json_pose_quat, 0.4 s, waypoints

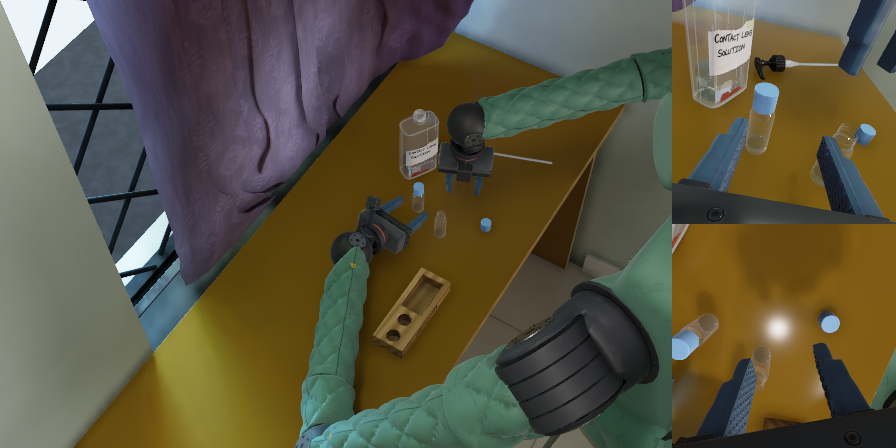R 688 -144 127, 0 0 -100, -71 -70 0, 48. L 738 -38 78, 23 -92 -31, -97 -24 0, 58. Base. Camera -255 763 1860, 49 -30 -82, -58 -81 -5
{"right": {"position": [0.688, -0.144, 0.127], "rotation": [0.001, 0.922, -0.387, -0.001], "gripper": 0.048}, "left": {"position": [0.738, -0.038, 0.078], "rotation": [0.363, 0.637, -0.500, 0.462], "gripper": 0.058}, "base": [0.000, 0.000, 0.000]}

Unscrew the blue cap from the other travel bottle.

{"right": {"position": [0.769, -0.094, 0.134], "rotation": [-0.001, 0.830, -0.558, 0.001]}, "left": {"position": [0.760, -0.035, 0.088], "rotation": [0.361, 0.637, -0.500, 0.462]}}
